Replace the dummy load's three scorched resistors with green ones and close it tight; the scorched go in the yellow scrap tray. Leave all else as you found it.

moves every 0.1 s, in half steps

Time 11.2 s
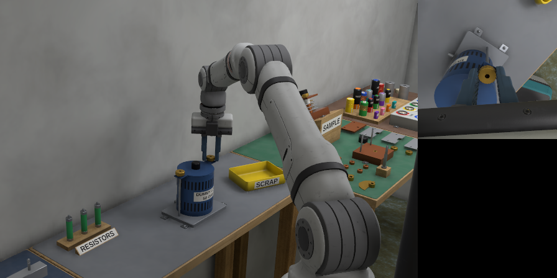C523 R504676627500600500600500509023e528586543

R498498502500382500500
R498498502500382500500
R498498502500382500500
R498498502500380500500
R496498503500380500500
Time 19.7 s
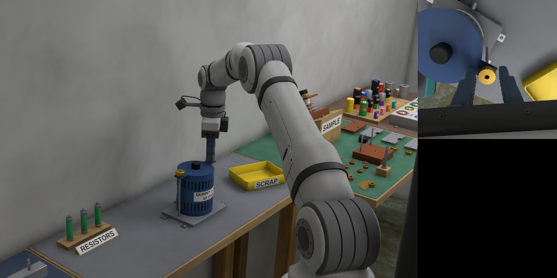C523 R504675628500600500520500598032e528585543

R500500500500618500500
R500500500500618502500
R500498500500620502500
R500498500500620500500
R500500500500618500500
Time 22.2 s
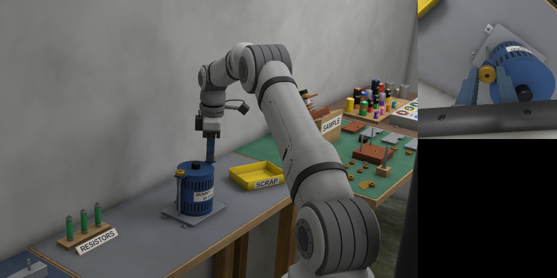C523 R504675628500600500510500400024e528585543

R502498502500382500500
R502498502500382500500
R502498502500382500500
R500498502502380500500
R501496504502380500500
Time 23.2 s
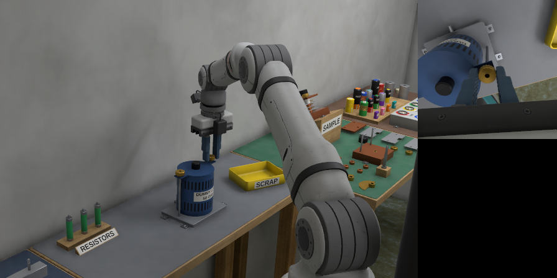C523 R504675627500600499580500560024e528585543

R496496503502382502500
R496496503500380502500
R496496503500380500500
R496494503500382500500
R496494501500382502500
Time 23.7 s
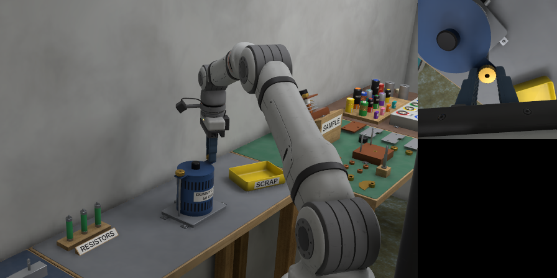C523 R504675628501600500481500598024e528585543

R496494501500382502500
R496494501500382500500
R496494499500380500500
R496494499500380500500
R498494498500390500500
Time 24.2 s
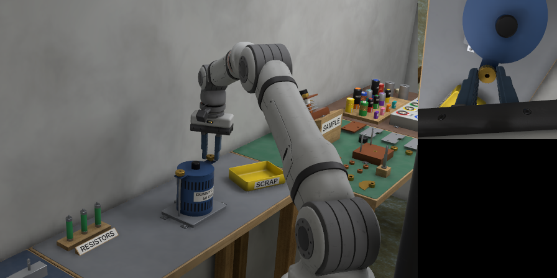C523 R504675628500600500401500515024e528585543

R498494498500432500500
R498494498500476500500
hold
hold
R500498498500500500500
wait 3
R500498500500500500500
hold
hold
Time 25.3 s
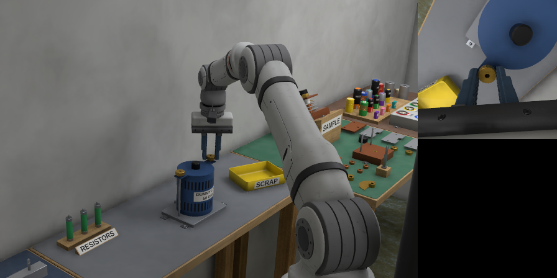C523 R504675628500600500400500494024e528585543

hold
R500498500500510500510
R500496498500552500508
R500494498500596500500
R498494498500614500500
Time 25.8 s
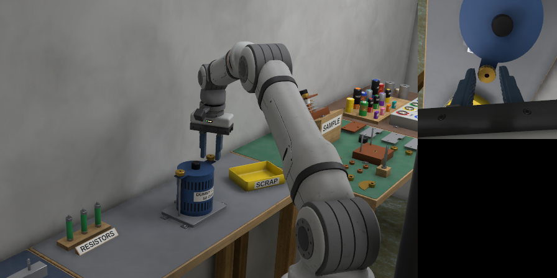C523 R504674628500600500409500542032e528585543

R500498500500618500500
R500502500500620500500
R500502500500620500500
R500500498500618500500
R500500498500618502500
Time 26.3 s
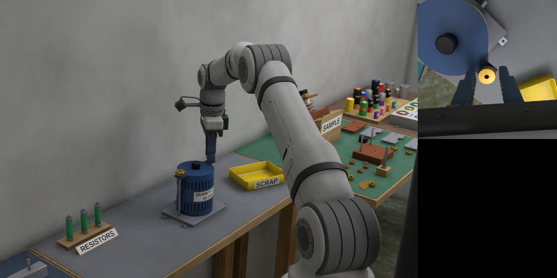C523 R504674628500600500498500600032e528585543

R500500500500618502500
R502500500500618500500
R502500500500620500500
R500500500500620500500
R500498500500618500500
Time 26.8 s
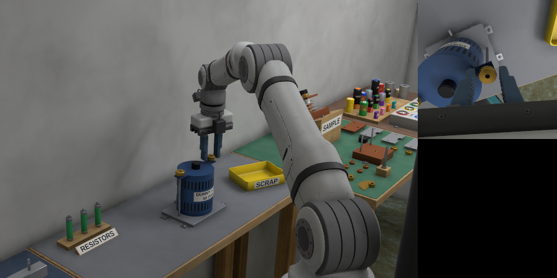C523 R504675628500600500584500555032e528585543

R500500500500618500500
R500500500500620500500
R500500500500620500500
R500500500500618502500
R500500500500618502500
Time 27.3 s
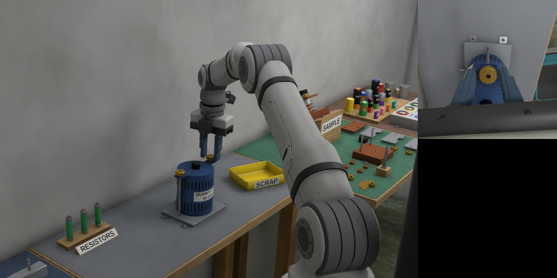C523 R504675628500600500580500440032e528585543

R500500500500618500500
R500500500500618500500
R500500500500620500500
R502500500500620500500
R500500500500618500500
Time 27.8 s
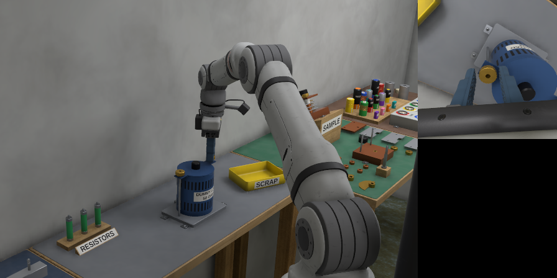C523 R504675628500600500480500402032e528586543

R500500500500618500500
R500500498500620500500
R500500498500610500484
R500500500502566500500
R500500500502512500500
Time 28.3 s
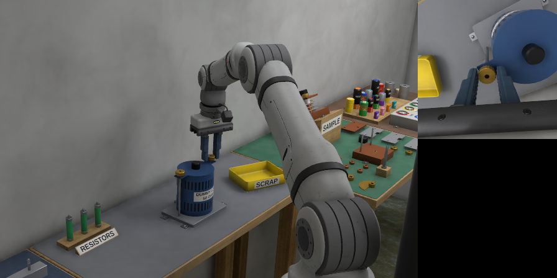C523 R504675628500600500413500450024e528585543

R500498500500450500500
R500498500500404500500
R500498500500386500500
R500498500500382500500
R500498500500380500490
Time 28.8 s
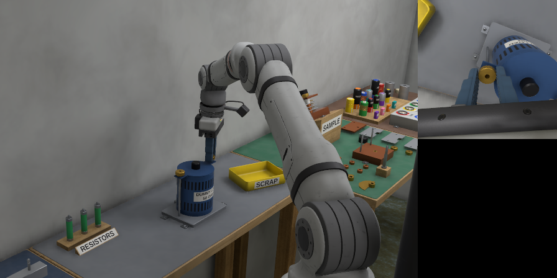C523 R504675628500600500488500401024e528585543

R500498500500382500500
R500498500500382500500
R500496502500382500500
R500496502500382500500
R500496502500382500500
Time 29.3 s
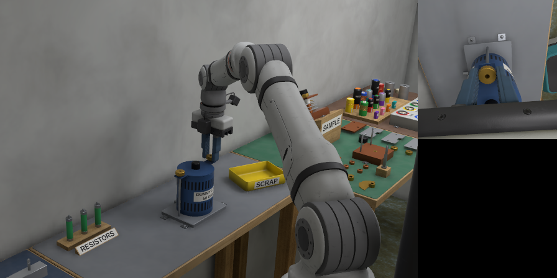C523 R504675628500600500577500436023e528585543

R500496502500380500500
R500496502500380500500
R498496502502382500500
R498496502502382500500
R498496502500382500500
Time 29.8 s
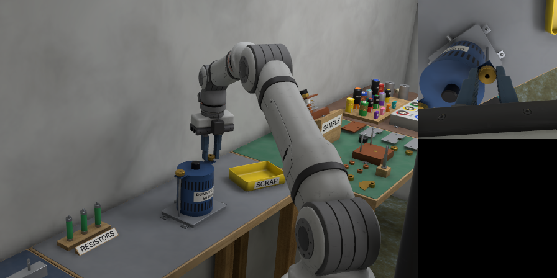C523 R504675628500600499586500551023e528585543

R498496502502382500500
R498494502502382500500
R498494502500380500500
R498494502502380500500
R498494500502382500500
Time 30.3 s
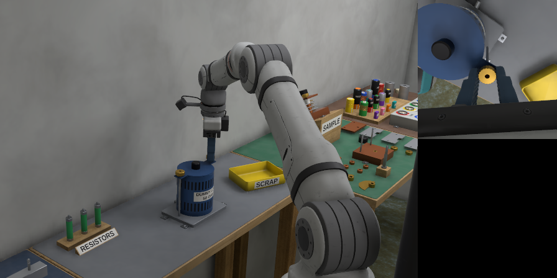C523 R504675628500600500503500600023e528585543

R498494500500382500500
R498498500500382500500
R500500500500382500500
R500500500500382500500
R500498500500382500500
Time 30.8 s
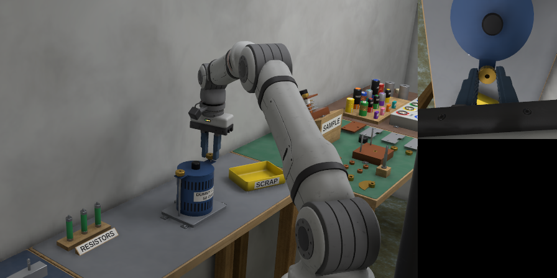C523 R504674628500600500407500536023e528585543

R500500500500390500500
R500498500500430500500
hold
hold
R502500498500500500500
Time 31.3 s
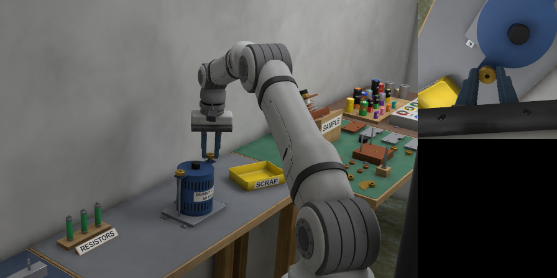C523 R504674628500600500400500495023e528585543

hold
hold
R500484500500504500500
R500468502500512500500
R510462501500534500500
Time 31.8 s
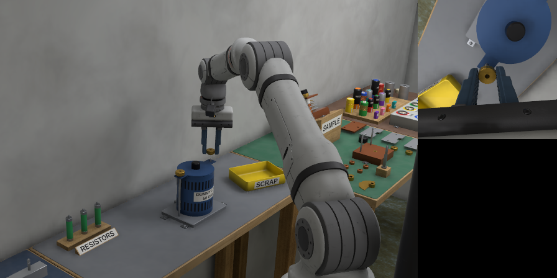C523 R504671628500600500400500499023e528583542

R520470499500556500500
R534494499500578500500
R545518502500592500500
R551536503500598500500
R553544501500598500500
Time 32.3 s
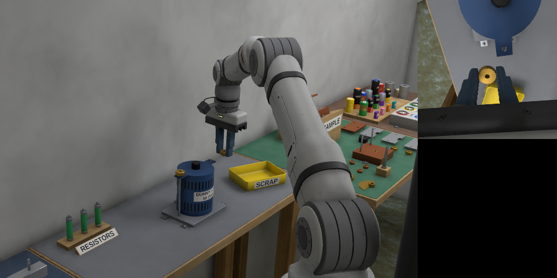C523 R515673628500600500432500573023e533581542

R553544501500598500500
R553544501500598500500
R551550501500598500500
R547558502500598500500
R539578503500596500500
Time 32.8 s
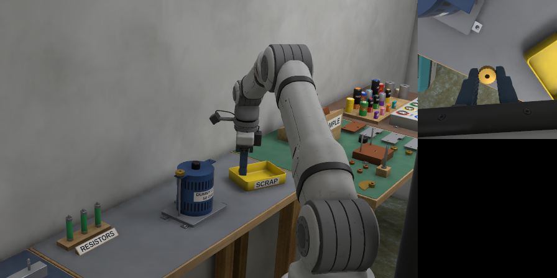C523 R528687629500600500518500598023e540585545

R529594502500590500500
R516592500500570500500
R504576499500548500500
R500554500502526500500
R500536500502512500511
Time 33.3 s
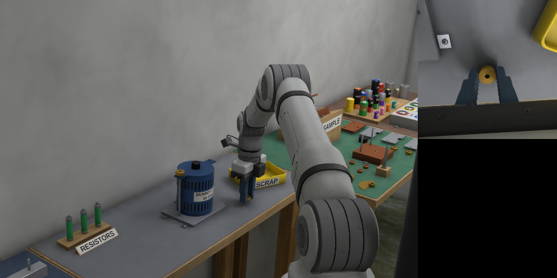C523 R531708629500600500562500578023e541597551

R500516500500504500500
hold
hold
hold
hold
R500476500500502500500
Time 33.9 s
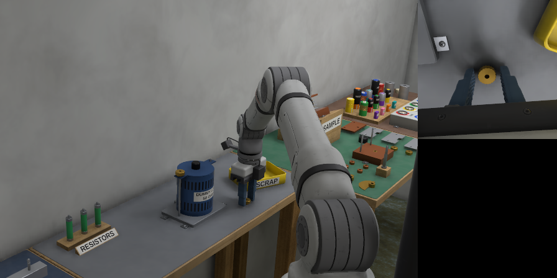C523 R531709629500600500563500578034e541599551

R500448498500508500500
R496418497500520500500
R489398493500532500500
R476388487500544500500
R463392477500556500500
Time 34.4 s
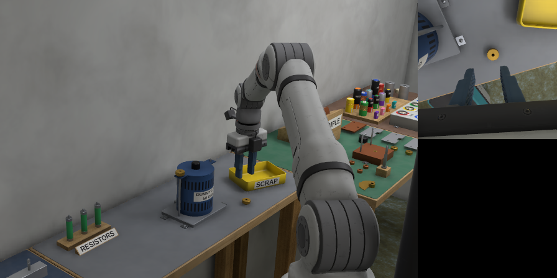C523 R527684627500600500583500556034e540584545

R441406465500568500500
R423424456498576500500
R409444450498580500500
R402458446500582500500
R400466443500584502500
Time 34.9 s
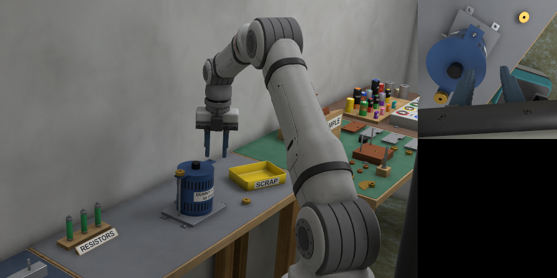C523 R504666614501600500599499487034e530570534

R400470443500586502500
R404484448500584500500
R415502455498578500500
R446524471498554502500
R478536487500530502500
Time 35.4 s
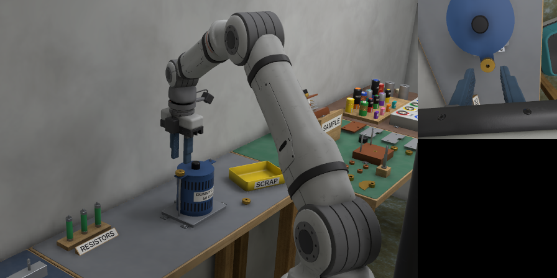C523 R484667603500600500571500430034e520566527

R496526497500514500500
hold
hold
hold
hold
hold
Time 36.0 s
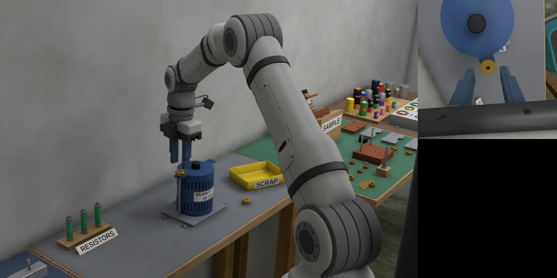C523 R483669603500600500568500427034e519568527

R502514500
R502528500
R502530500
R500524500
R500514498
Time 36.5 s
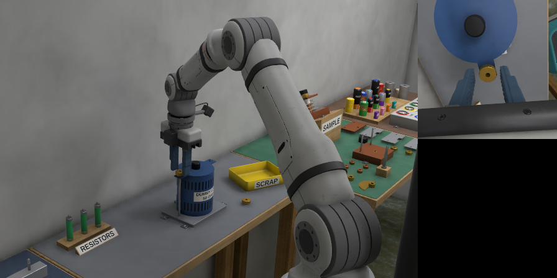C523 R484675603500600500568500427034e518570529

hold
R500500500
R500498500500500500479
hold
R500500500
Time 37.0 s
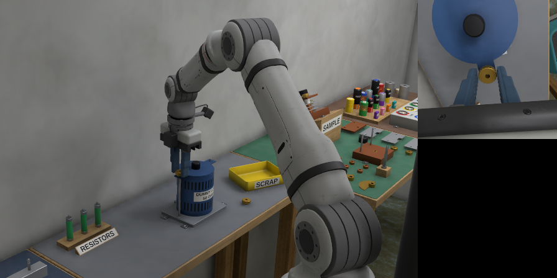C523 R484675602500600500568500427024e518570529

hold
hold
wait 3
R500500500500454500500
R500500500500408500500
R500500500500390500500
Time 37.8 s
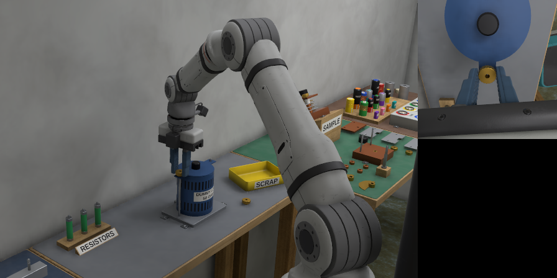C523 R484675602500600500589500454023e518570529

R500500500500390500500
R500500500500390500500
R500500500500390500500
R500500500500390500500
R500500500500388500500
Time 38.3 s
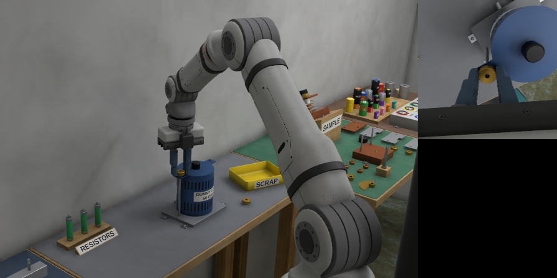C523 R484675602500600500585500553023e518570529

R500500500500388500500
R500500500500390500500
R500500500500390500500
R500500500500390498500
R500500500500390498500
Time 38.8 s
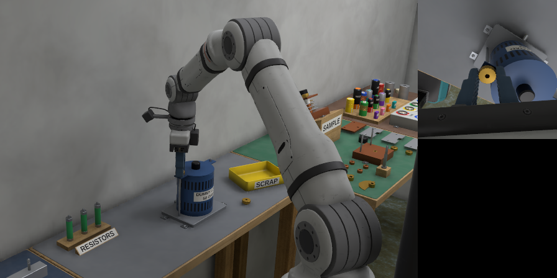C523 R484675602500600500497500600023e518570529

R500500500500388500500
R500500500500388500500
R500500500500390500500
R500500500500390500500
R500500500500390500500
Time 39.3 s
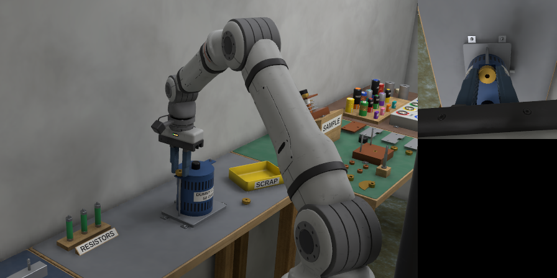C523 R484675602500600500412500547023e519570529

R500500500500390500500
R500500500500396500500
R500500500500436500500
R500500500500478500500
hold
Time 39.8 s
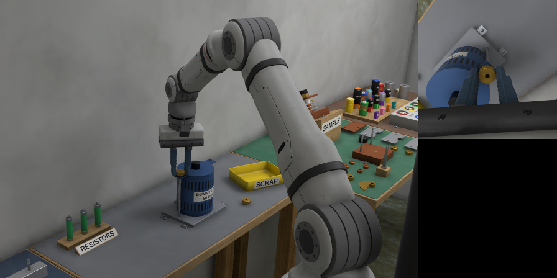C523 R484675602500600500402500479023e519570529

hold
R500500500500550500510
R500500500500600500508
R500500500500616500500
R500500500500618500500
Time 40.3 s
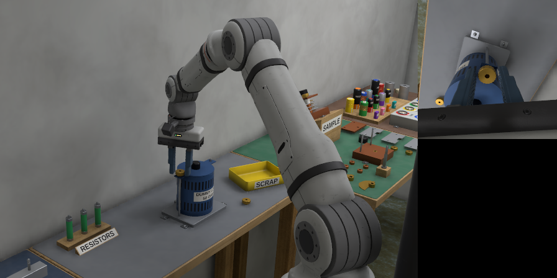C523 R484675602500600500407500536031e518570529

R500500500500620500500
R500500500500620500500
R500498500500618500500
R500498500500618500500
R500500500500618500500
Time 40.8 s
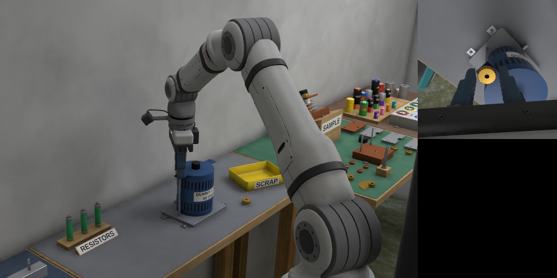C523 R484675603500600500493500600031e518570529

R500500500500618500500
R500500500500620500500
R502500498500620500500
R502500498500618502500
R500498500500618502500
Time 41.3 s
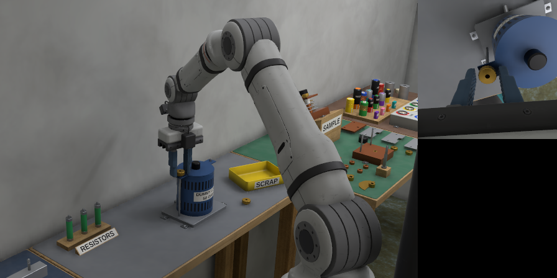C523 R484675602500600500586500550031e518570529

R500498500500620500500
R500500500500620500500
R500500500500618500500
R500500500500618500500
R500500500500618502500
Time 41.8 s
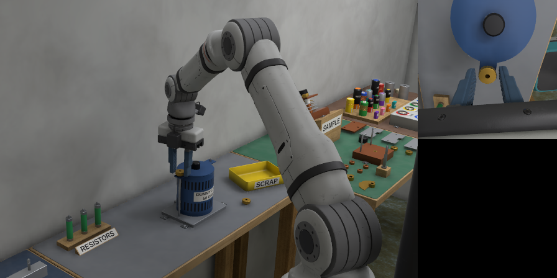C523 R484675602500600500583500444031e518570529

R500500500500618502500
R502498500500620500500
R500500500500620500500
R500500500500618500500
R500500500500618500500
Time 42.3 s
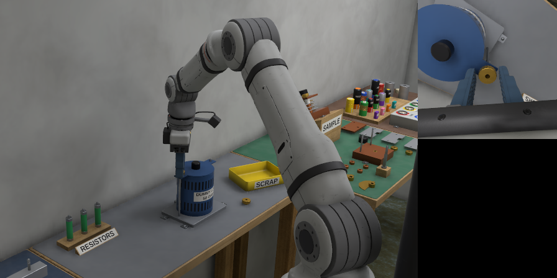C523 R484675602500600500486500401031e518570529

R500500500500620500500
R500500500500610500484
R500498500500566500500
R500498500500512500500
R500498500500450500500
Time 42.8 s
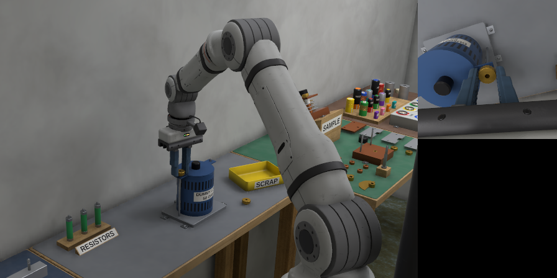C523 R484675602500600500424500435024e518570529

R500498500500404500500
R500498500500386500500
R500498500500382500490
R500498500500382500500
R500498500500382500500
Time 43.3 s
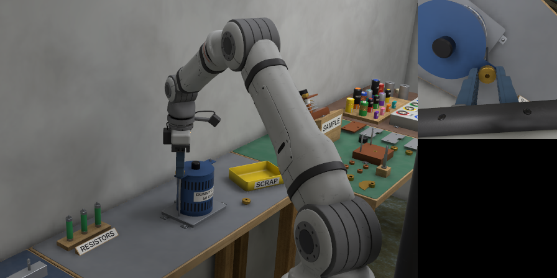C523 R483675602500600500504500400023e518570529

R500498500500380500500
R500498500500380500500
R500498500500382500500
R500498502500382500500
R500498502500382500500
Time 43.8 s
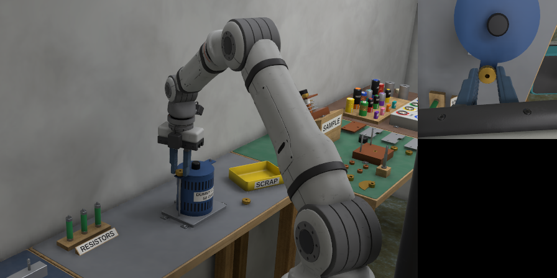C523 R484675602500600500595500470023e518570529

R500498502500382500500
R500498502500382500500
R500498502500382500500
R500498502500382500500
R500498502500382500500
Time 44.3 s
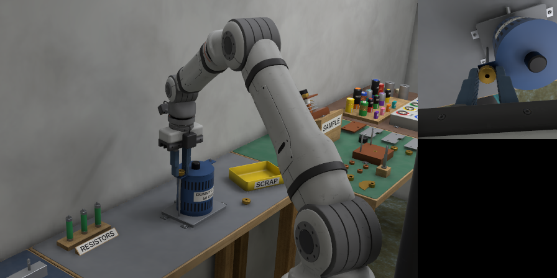C523 R484675602500600500577500564023e519570529

R500498500500380500500
R500498500500380500500
R498498500500382500500
R498498500500382500500
R498498500500382500500
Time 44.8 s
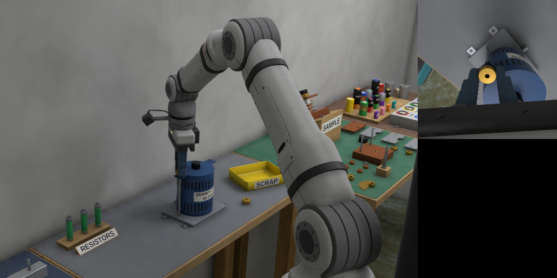C523 R484675602500600500465500594023e519570529

R500500500500382500500
R500500500500382500500
R500498500500382500500
R500498500500380500500
R500498500502388500500
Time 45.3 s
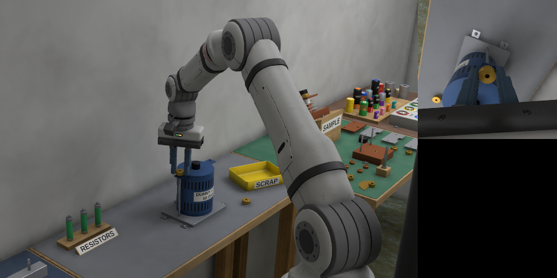C523 R484675602500600500400500509023e519570529

R500498500502432500500
R500500500500476500500
hold
hold
R500500500500550500510
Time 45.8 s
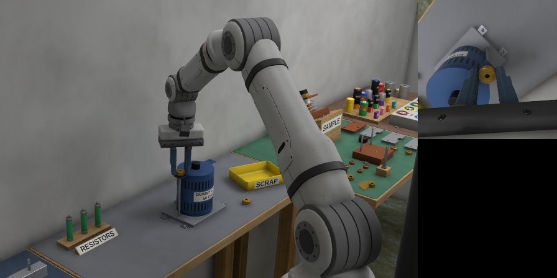C523 R484675602500600500402500479023e518570529

R500500500500600500509
R500500500500618500500
R500498500500618500500
R500498500500618500500
R500500500500620500500
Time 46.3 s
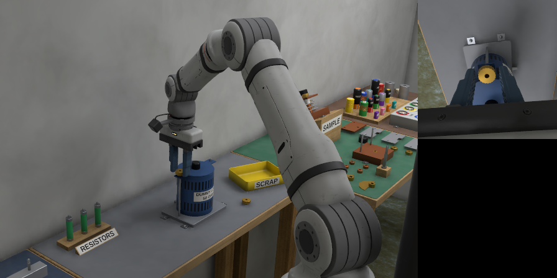C523 R484675603500600500432500573032e518570529

R500500498500620500500
R500500498500618500500
R500500500500618500500
R500500500500620500500
R502500500500620500500
